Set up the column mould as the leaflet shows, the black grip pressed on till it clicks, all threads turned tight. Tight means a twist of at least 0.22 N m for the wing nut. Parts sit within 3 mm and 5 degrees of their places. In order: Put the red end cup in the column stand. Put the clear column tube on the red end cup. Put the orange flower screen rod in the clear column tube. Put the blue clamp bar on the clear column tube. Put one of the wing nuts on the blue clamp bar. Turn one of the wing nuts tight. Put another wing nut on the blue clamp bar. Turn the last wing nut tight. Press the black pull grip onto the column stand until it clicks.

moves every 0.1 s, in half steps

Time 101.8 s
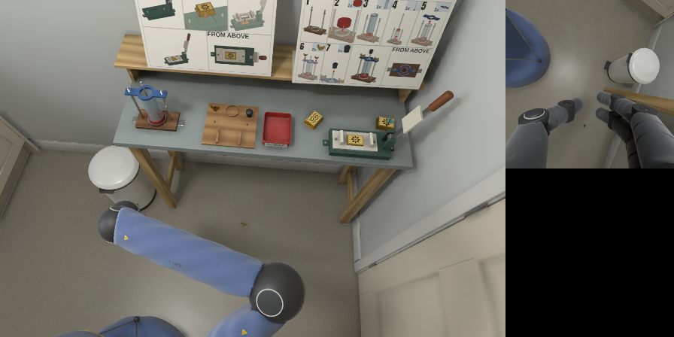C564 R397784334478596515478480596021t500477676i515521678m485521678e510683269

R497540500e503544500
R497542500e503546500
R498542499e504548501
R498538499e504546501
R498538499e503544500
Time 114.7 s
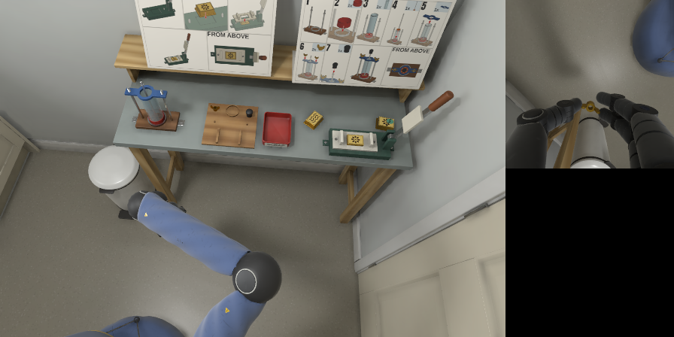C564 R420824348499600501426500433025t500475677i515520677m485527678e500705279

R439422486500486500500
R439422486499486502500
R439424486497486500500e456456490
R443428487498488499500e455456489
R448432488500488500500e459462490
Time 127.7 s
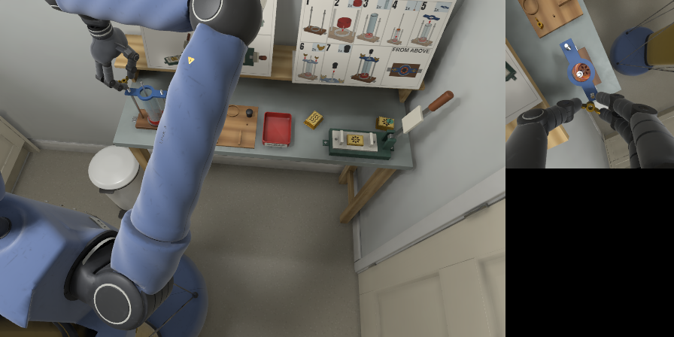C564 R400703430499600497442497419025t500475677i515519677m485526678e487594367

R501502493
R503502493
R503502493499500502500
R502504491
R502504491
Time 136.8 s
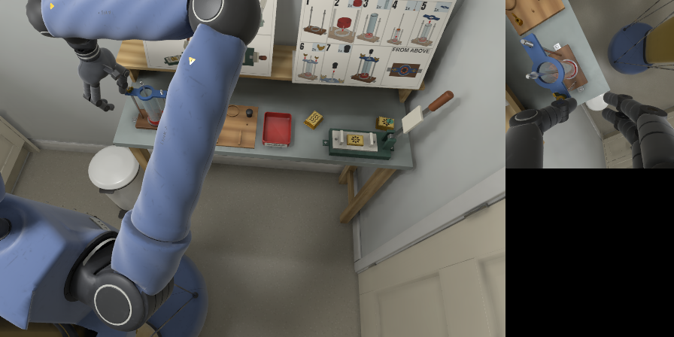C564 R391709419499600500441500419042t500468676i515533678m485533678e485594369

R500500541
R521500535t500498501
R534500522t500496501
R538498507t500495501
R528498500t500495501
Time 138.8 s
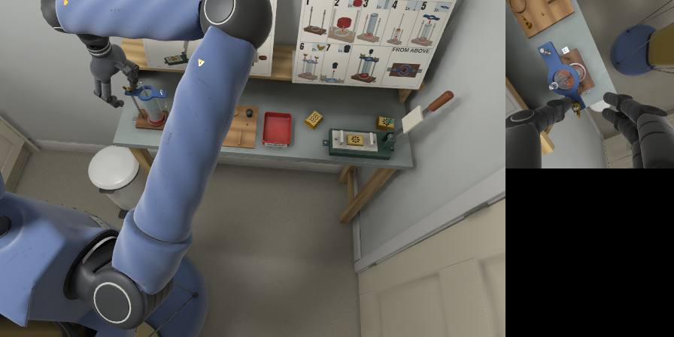C564 R398709421499600501443500418052t500458678i515533678m485533678e492594366

R493498487t500516497
Rt500518497
R494498488t500520496
Rt500521496
Rt500523495
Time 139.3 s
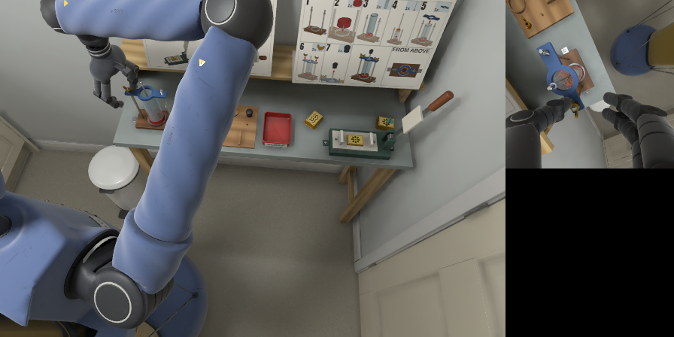C564 R398709421499600501443500418052t500457678i515533678m485533678e492594366

Rt500525495
Rt500526494
Rt500526494
Rt500527493
R498498496t500528492
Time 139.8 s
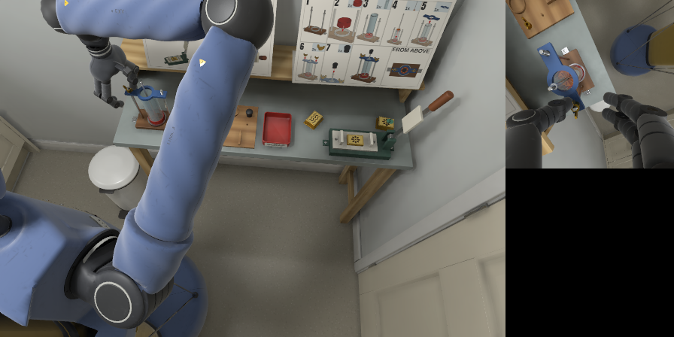C564 R399709421499600501443500418050t500460678i515533678m485533678e492594366

R505498507t500528492
R507492508t500527492
R503482505t500518494i500499500m500498500
R503464503500504500500t500504499i500498500m500497500
R506448505500506500500t500501500
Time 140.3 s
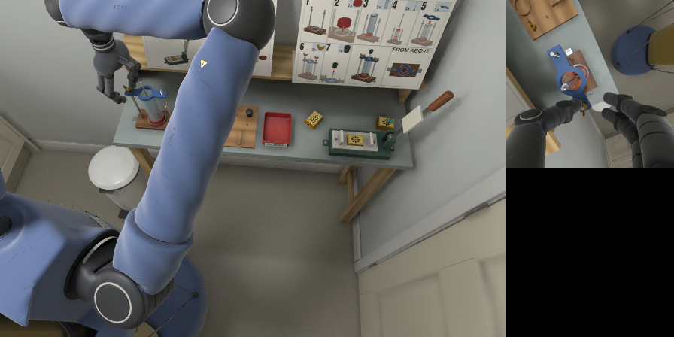C564 R401706423498600500442499419031t500478674i515532678m485531678e493594365

R520442516498510499500t500493502i500498500
R536444529498514499500t500493502e503478474
R551454529500518500500t500494501e512478469
R562466522501520498500t500496501e511470458
R562480512501520498500e513472459
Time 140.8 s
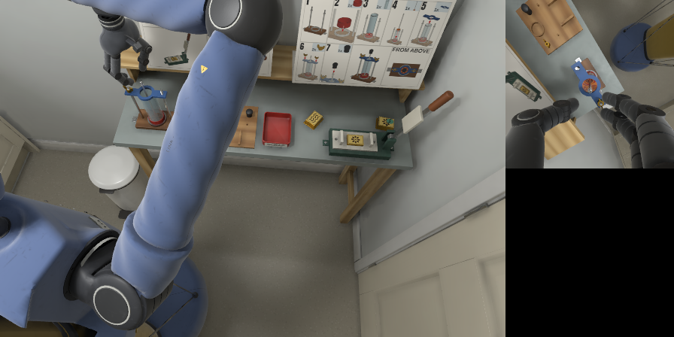C564 R412693429498600500431499427038t500469676i515530678m485530678e495587356

R556492504498516499500e521490471
R543500501500512500500
R533504501501508498500
R532506498501508498500
R535510498498510499500
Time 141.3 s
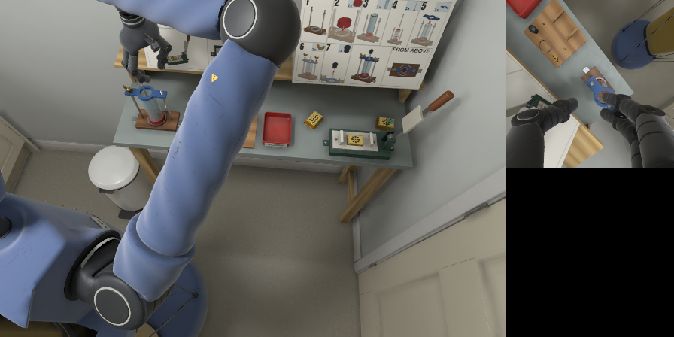C564 R425693430498600500423499436038t500469676i515530678m485530678e501586350

R551524498498516499500
R568540501500522500500
R574556504501524498500e552538496
R569568507501526498500e547542502
R559576509500526500500e545550511
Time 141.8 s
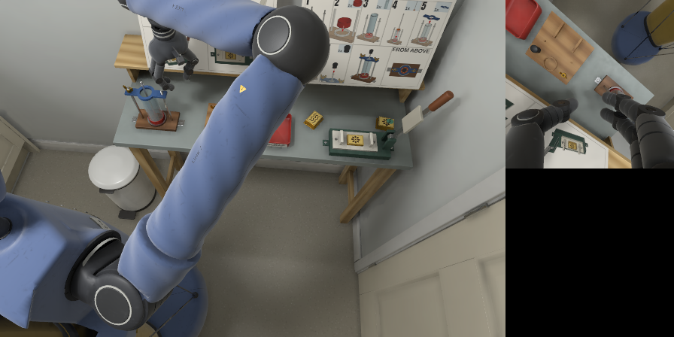C564 R443706431499600500412499452038t500469676i515530678m485530678e513595349

R555582511500524500500e544554515
R555584511501524498500e540556517
R554584510501524498500e539558516
R549578509501522498500e534556512
R542570508501520498500e530550511
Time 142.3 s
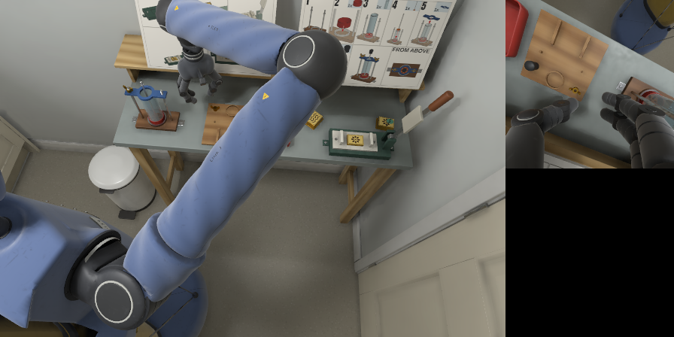C564 R458729434498600500404498473038t500469676i515530678m485530678e524609353

R536558506501518498500e526544509
R529548506500514500500e522538508
R522534505500510500500e521536506
R515524504501508498500e521536506
R507512503e515528504
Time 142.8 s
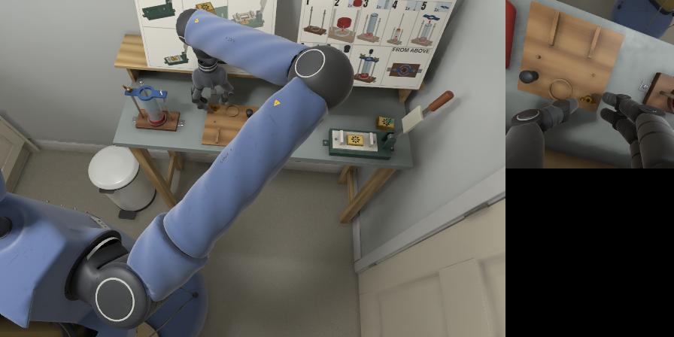C564 R466741436499600500401499485038t500469676i515530678m485530678e530619355

R503506500500502500500e509516502
R498498499
hold
hold
hold
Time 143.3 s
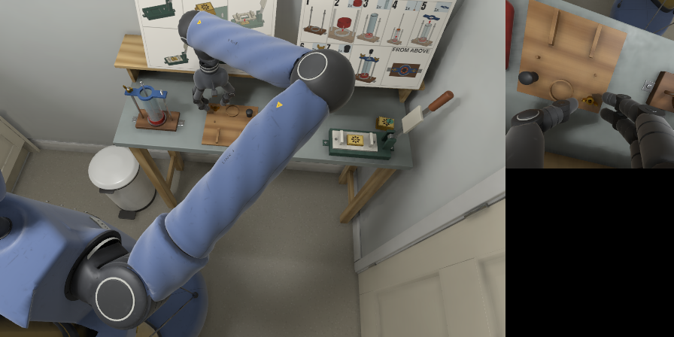C564 R466742436498600500401498486038t500469676i515530678m485530678e530620355

R498512499t500501500m500499500
R498524499501500498500t500504499i500498499m500497499
R497530497t500502500i500498500m500499500
R497526497t500502500m500498500
R498516499t500499501m500500501
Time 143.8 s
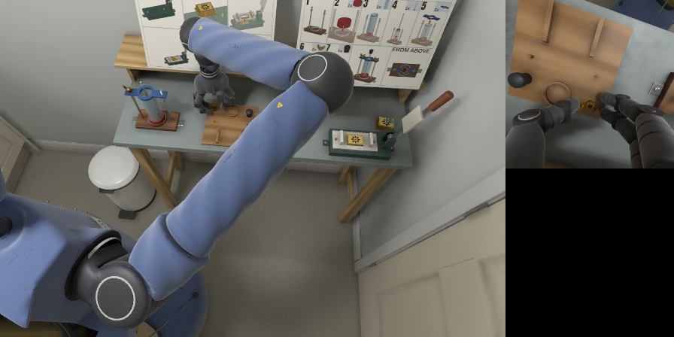C564 R466749436499600500401499486035t500471676i515528678m485528678e531624357

hold
Rt500499500
Rt500504500i500497501m500495500
Rt500505500i500496501m500494500
Rt500505500i500495500m500494499
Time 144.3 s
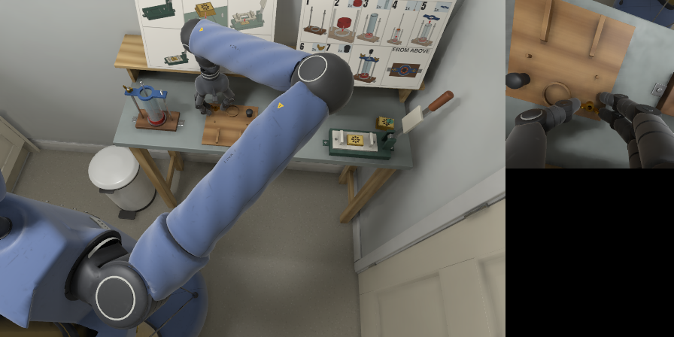C564 R467749436499600500401499486030t500473677i515526679m485526679e531625357

Rt500501499i500499499m500498499
Rt500504498i500498498m500496498
Rt500505498i500498499m500495498
hold
hold
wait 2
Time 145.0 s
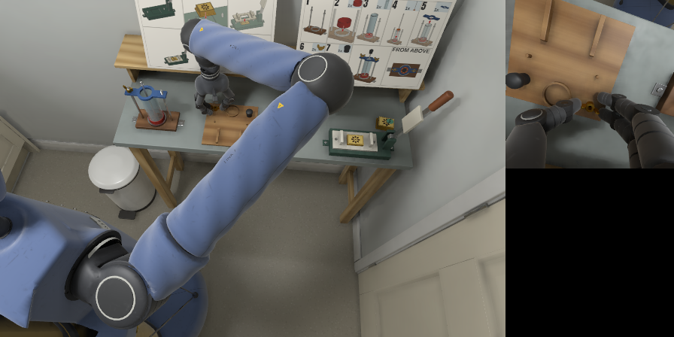C564 R467749436499600500401499486027t500474676i515522677m485526678e531625357

R496484499
R496468499
R493458497500498500500
R488456493500492500500e494476488
R475446490500482500500e487464487
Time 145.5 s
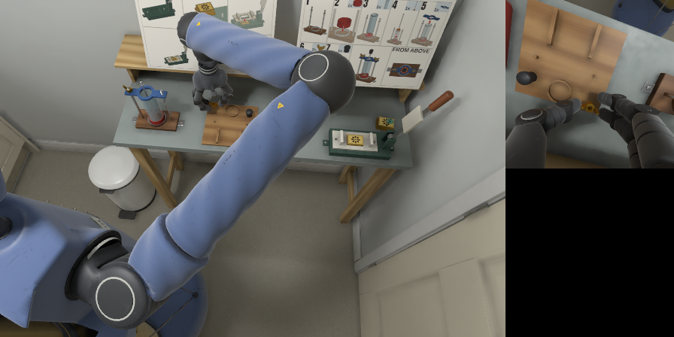C564 R465742436499600500401499483027t500474676i515522677m485526678e531620354

R461434484500474500500e482456488
R451422478500466500500e477452487
R445416476500462500500e474448484
R444416477500462500500e470448483
R445420479500464500500e469450485
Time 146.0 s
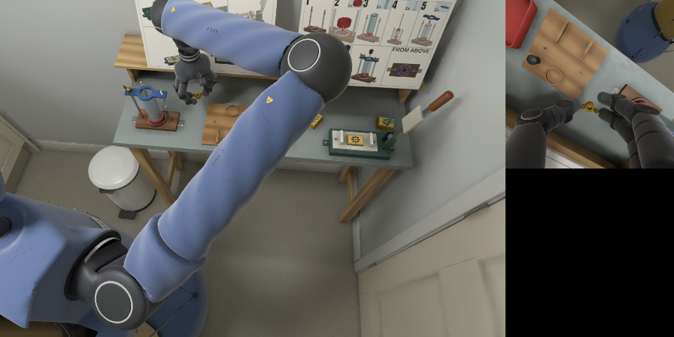C564 R453722430499600501411499454027t500474676i515522677m485526678e524606350

R450428482500466500500
R456438485500472500500
R463450488497478500500
R468460492497482500500
R474470497500488500500
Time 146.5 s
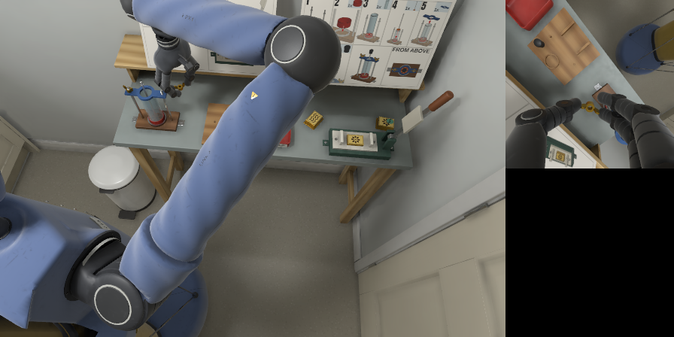C564 R443707427498600501425499433027t500474676i515522677m485526678e517596347

R477476497500490500500
R468476498499486502500
R454476499499482502500e475484508
R448486501500482500500e469486516
R448498501500482500500e472494521
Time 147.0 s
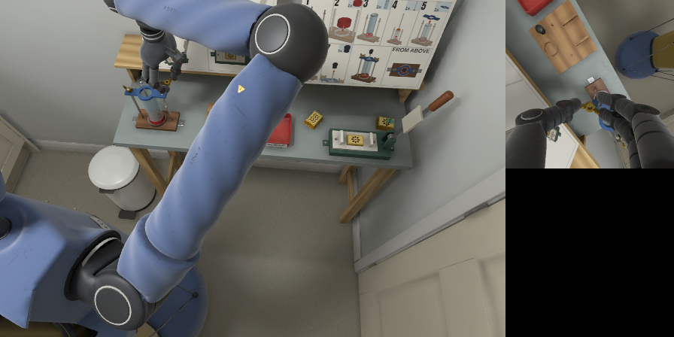C564 R435701426498600500434499425027t500474676i515522677m485526678e510591349

R459506500500486500500
R472506500500490500500
R484504500
hold
R496498499502500501500
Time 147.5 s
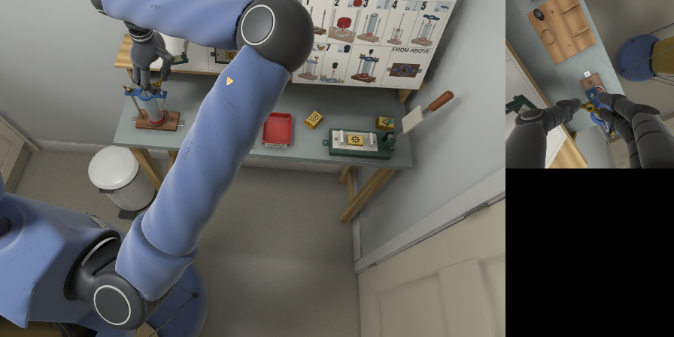C564 R427703427498600500442499419027t500474676i515522677m485526678e506591352

hold
hold
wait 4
R498498499
R499500494498500499500
R502504491
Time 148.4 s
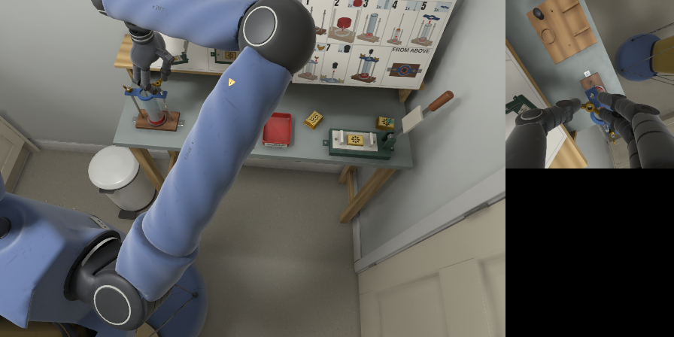C564 R427703427497600500442499419027t500474676i515522677m485526678e507592352

R502504491498498499500
R502504494
R502504494498500499500
R501504493
R499506494
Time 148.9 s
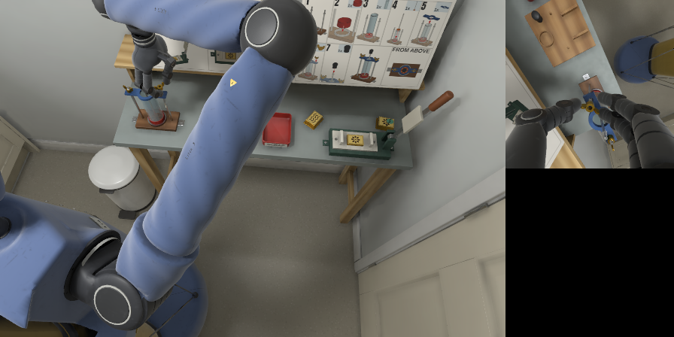C564 R428705425498600499442498418027t500474676i515522677m485526678e508592352

R500506497
R498508499
R497508497
R497508497
R497508500
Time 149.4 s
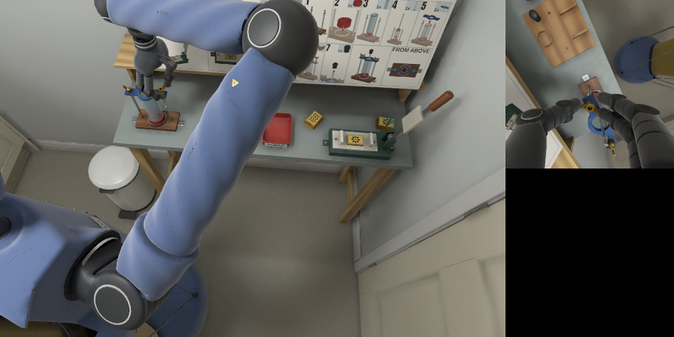C564 R429707424498600499442498419027t500474676i515522677m485526678e509594353

R497508500
R497506497
hold
R497498500
hold
hold
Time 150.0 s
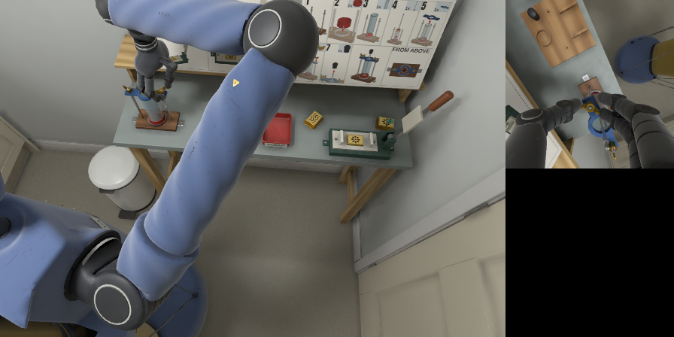C564 R429709424498600499442498419027t500475676i515522677m485526678e509594353

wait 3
Rt500502500m500495499
Rt500501500m500499500
Rt500499500i500501500m500501500
Rt500498500i500503500m500502500
Rt500496500i500504500m500503500
Rt500495500i500506500m500504500
Rt500494500i500507501m500505500
Ri500506501m500503500
hold
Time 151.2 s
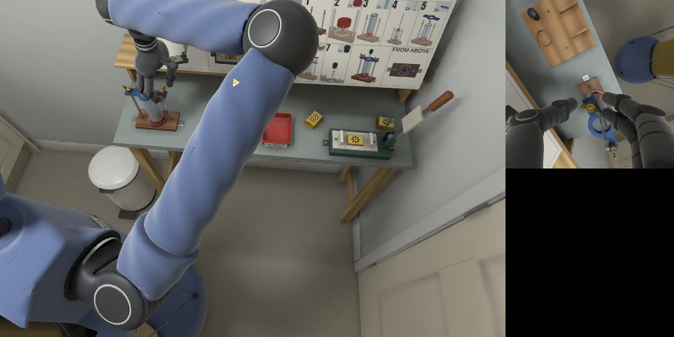C564 R429709424498600499442498419041t500467676i515530678m485532678e509594353

Ri500502500
R496496499
R489494504i500501500
R479494506
R469496503
R471496494
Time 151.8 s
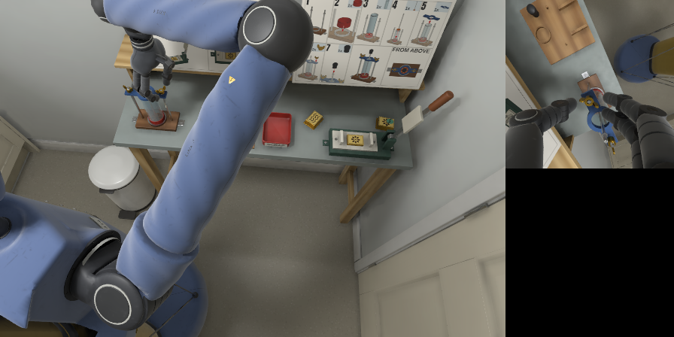C564 R425708425498600499442498418043t500466676i515532678m485532678e506594355

R495498483501500498500
R520498472
R520498462
R508498458
R489498460500500500500e511496486
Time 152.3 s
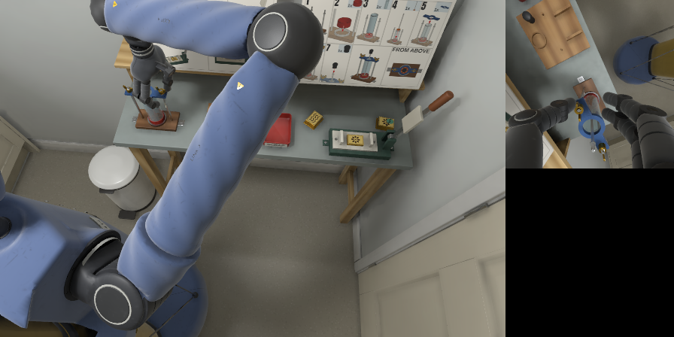C564 R427708419499600500442499418044t500465677i515532678m485532678e511594351

R470498468
R458500482
R456500497500500500500
R456500519t500504500
R465502533
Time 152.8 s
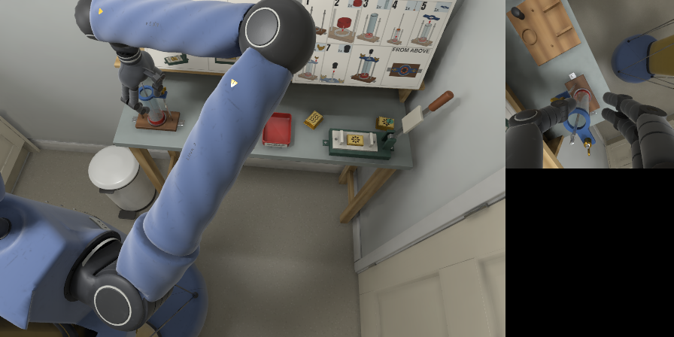C564 R419708415499600500441500419042t500467676i515532678m485532678e506593354

R484500541
R506498541t500498500e492504509
R523498532t500496501
R533498519
R537498502t500495501
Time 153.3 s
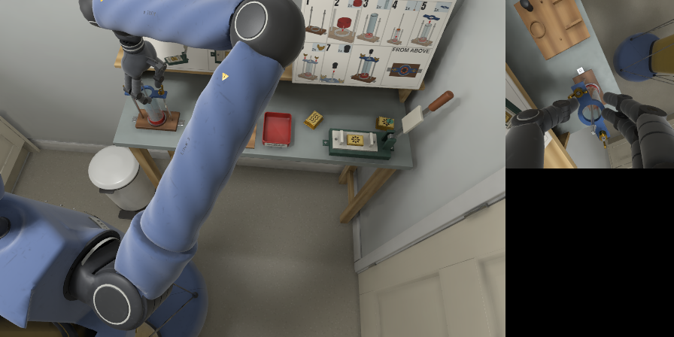C564 R421708424499600500442499418041t500469676i515532678m485532678e505594356

R535498485t500495500
R525498469t500496500
R512498460
R492498460
R475498464t500502500e499494494
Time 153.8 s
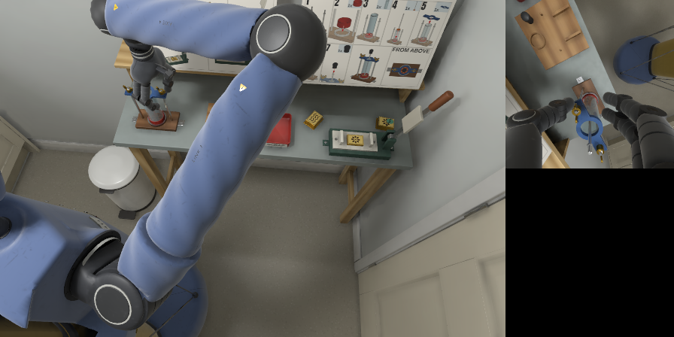C564 R427709417499600501442500418048t500462677i515532678m485532678e511594351

R462498477t500503500
R455500492t500505499
R457500512t500506499
R454500532t500509499
R460500550t500509499
